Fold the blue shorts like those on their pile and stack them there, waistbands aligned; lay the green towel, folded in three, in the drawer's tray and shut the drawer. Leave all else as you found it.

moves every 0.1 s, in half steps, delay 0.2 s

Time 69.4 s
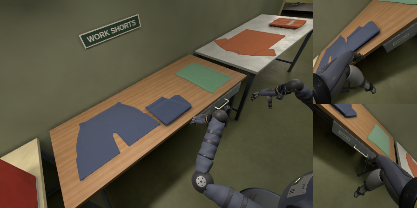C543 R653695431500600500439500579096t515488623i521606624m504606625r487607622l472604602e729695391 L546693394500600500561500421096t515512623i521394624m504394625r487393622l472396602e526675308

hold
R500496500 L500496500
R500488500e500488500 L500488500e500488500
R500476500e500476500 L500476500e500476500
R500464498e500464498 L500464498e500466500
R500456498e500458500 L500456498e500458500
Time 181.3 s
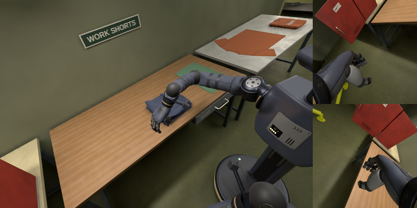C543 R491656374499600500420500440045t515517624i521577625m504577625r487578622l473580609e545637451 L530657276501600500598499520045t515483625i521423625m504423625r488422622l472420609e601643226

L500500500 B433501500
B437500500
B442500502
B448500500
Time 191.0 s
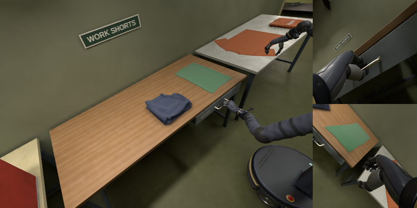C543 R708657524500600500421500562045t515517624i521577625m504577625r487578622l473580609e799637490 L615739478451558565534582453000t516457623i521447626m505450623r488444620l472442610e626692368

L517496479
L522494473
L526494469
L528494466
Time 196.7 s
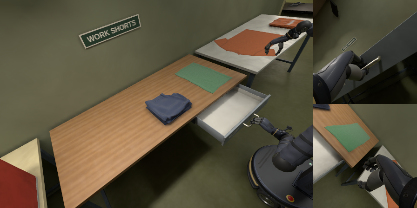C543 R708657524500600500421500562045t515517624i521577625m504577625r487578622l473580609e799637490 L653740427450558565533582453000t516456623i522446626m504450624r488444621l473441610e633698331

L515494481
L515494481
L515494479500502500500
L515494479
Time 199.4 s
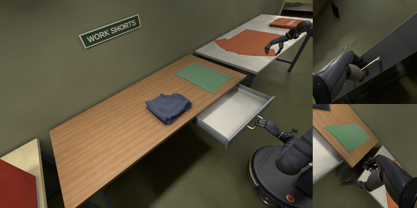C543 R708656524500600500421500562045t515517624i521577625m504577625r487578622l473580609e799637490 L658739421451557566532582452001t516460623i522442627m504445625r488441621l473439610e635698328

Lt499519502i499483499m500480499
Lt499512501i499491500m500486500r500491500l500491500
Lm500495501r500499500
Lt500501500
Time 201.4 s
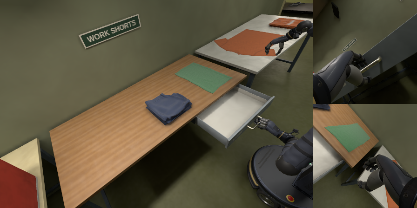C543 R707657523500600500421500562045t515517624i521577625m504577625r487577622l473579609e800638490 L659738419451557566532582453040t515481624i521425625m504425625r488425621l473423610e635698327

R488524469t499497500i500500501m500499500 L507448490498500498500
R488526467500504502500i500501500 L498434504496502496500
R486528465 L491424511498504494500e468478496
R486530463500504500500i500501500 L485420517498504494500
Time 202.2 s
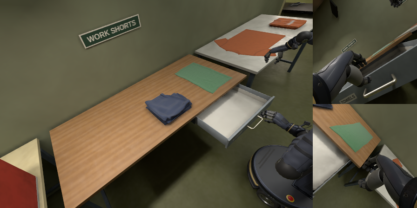C543 R702668510499600502424498565040t515520624i521574625m504574625r487575622l473577609e800641489 L660714417456563564535578448040t515481624i521425625m504425625r488425621l473423610e628692321

R484534459500504502500 L450470569475502482500e463490556
R484534459500504502500 L450472567475502482500e464488558
R485534457 L461474552475502482500e471486554
R485532457500504500500 L474474534475502482500e475486551
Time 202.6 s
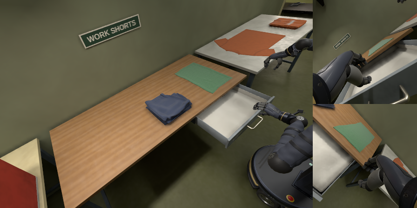C543 R699675501497600503426496567040t515520624i521574625m504574625r487575622l473577609e797645490 L651707429464576554542565436040t515481624i521425625m504425625r488425621l473423610e622689329

R484532459502504500500 L483476523475500482500e479488549
R484532459502504502500 L487478517475500484500
R486532461 L491480513475502484500
R486530461500502500500 L491482511475502484500
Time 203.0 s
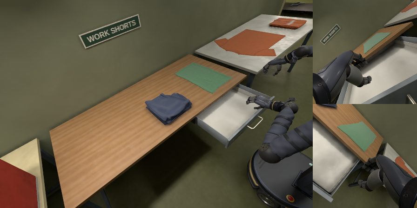C543 R695682492497600504428495569040t515520624i521574625m504574625r487575622l473577609e793650490 L645702437475589539548546426040t515481624i521425625m504425625r488425621l473423610e616687340

R486528463500502500500 L493482510477500485500
R486528465500504502500 L493484510479500487500
R488526469 L496484508481502487500
R490524471502502500500 L496486506483502489500
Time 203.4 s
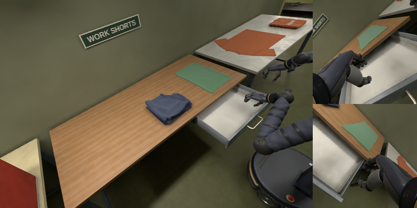C543 R692688484496600504429494570040t515520624i521574625m504574625r487575622l473577609e788656490 L643698439485596522552527419040t515481624i521425625m504425625r488425621l473423610e613684350

R492520473502502500500 L498490504485500491500
R491518475 L498492504487500491500
hold
R498502496 L498496500496500498500
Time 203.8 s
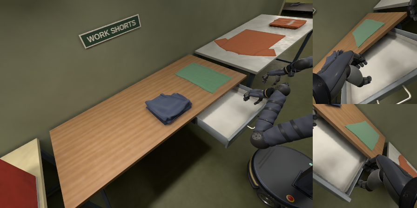C543 R690694478495600505431493572040t515520624i521574625m504574625r487575622l473577609e783661489 L643695440494599509553511416040t515481624i521425625m504425625r488425621l473423610e612682357

L500500498
hold
hold
hold
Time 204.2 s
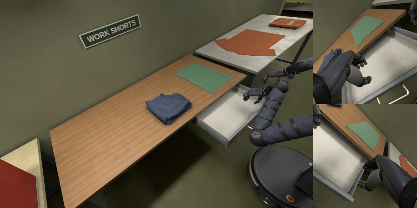C543 R689695476495600505431493572040t515520624i521574625m504574625r487575622l473577609e782663489 L643695440497600505553506415040t515481624i521425625m504425625r488425621l473423610e612682359

B503500500
B510500500
B522500500
R498504504 L496502504500500500500 B534500500
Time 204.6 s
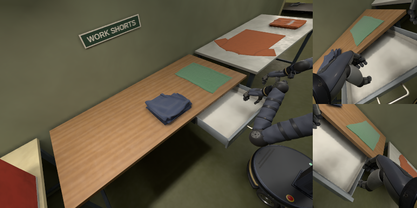C543 R689694476495600505431493572040t515520624i521574625m504574625r487575622l473577609e781663489 L643695440496600505553506415040t515481624i521425625m504425625r488425621l473423610e612682359

B545500500
B553500500
B560500500
B564500500
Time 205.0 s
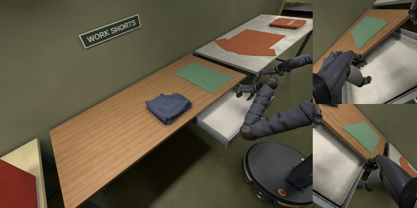C543 R681695486495600505431493572040t515520624i521574625m504574625r487575622l473577609e774663500 L635695450496600506553507415040t515481624i521425625m504425625r488425621l473423610e604682369

B567500500
B567500500
B565500500
B560500500
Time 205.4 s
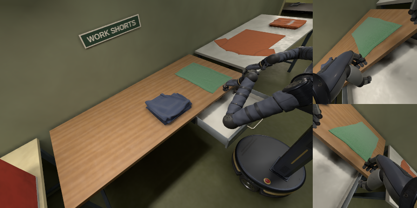C543 R663695511495600505431493572040t515520624i521574625m504574625r487575622l473577609e757663521 L616695475496600505553507415040t515481624i521425625m504425625r488425621l473423610e587682390

B554500500
B545500500
B535500500
B524500500
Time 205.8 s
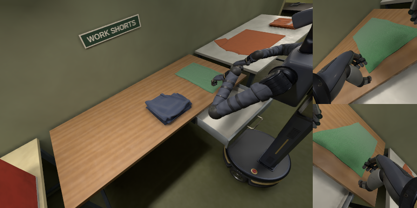C543 R647695531495600505431493572040t515520624i521574625m504574625r487575622l473577609e741663541 L601695495496600505553506415040t515481624i521425625m504425625r488425621l473423610e572682411

B513500500
hold
hold
hold
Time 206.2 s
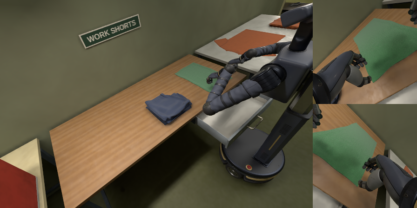C543 R642695538495600505431493572040t515520624i521574625m504574625r487575622l473577609e735663550 L595695502496600505553506415040t515481624i521425625m504425625r488425621l473423610e565682420

hold
hold
hold
hold
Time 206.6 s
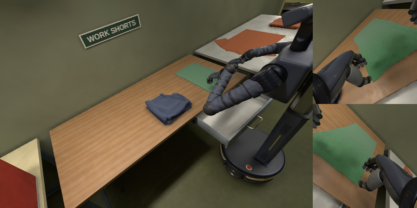C543 R642695537495600505431493572040t515520624i521574625m504574625r487575622l473577609e735663550 L596695501496600505553507415040t515481624i521425625m504425625r488425621l473423610e565682420

R500512500 L500512498
R500528502 L500528500
R502538502 L500538500
R502542502 L502542500
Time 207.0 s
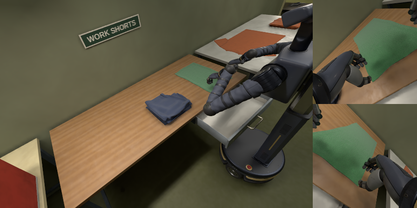C543 R642697537495600505431493572040t515520624i521574625m504574625r487575622l473577609e735663550 L596697501496600505553507415040t515481624i521425625m504425625r488425621l473423610e565682419

R502544502 L502544498
R502544502 L500544498
R502540502 L500540498502500500500
R500532502 L502532500
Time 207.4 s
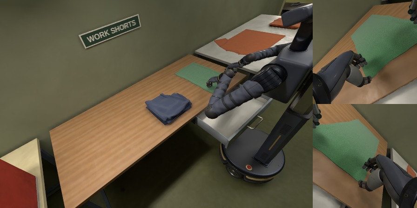C543 R642706538495600505431493572040t515520624i521574625m504574625r487575622l473577609e737666548 L596706501496600505553506415040t515481624i521425625m504425625r488425621l473423610e567685415

R500518502 L500518500
hold
L500500500
hold
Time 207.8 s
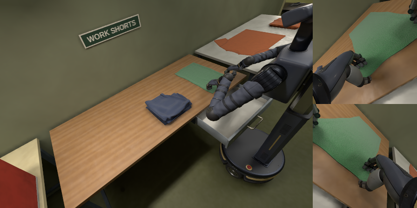C543 R642711538495600505431493572040t515520624i521574625m504574625r487575622l473577609e738668546 L596711501496600506553507415040t515481624i521425625m504425625r488425621l473423610e568686411

hold
hold
hold
R500498498
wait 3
R500502500 L500502500
R500504500 L500504500
R500506500 L500508500
R500506500 L500508500
